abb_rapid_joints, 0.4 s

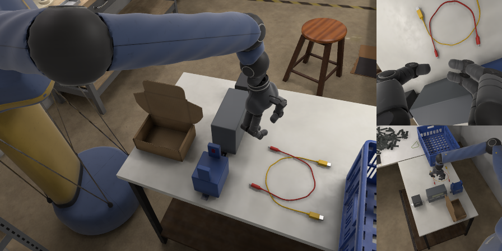R joints 108 42 -128 89 -58 3 -74, 898 -391 148, 20 -4 -98, -85 -51 -15, 36, tips 0 -30 159, 15 28 160, -15 28 160. Torso joints 701. Base. Camera 661 -994 894, -2 66 -75, 99 -11 -12
MoveAbsJ [108.2,42.0,-127.9,89.2,-58.4,3.4,-73.7], vmax, fine, tool0;
g_MoveTo 35.8;
Set_thumb [0.0,-30.1,158.8];
Set_index [15.2,28.2,160.0];
Set_middle [-15.2,28.3,159.8];
Set_torso [700.9];
Set_base [0.0,0.0,0.0];

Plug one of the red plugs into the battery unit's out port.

MoveAbsJ [99.1,32.9,-126.5,67.8,-62.7,17.3,-107.8], vmax, fine, tool0;
g_MoveTo 35.9;
Set_thumb [0.0,-30.4,158.2];
Set_index [15.2,28.3,159.9];
Set_middle [-15.2,27.9,159.7];
Set_torso [698.8];
Set_base [0.0,0.1,0.0];
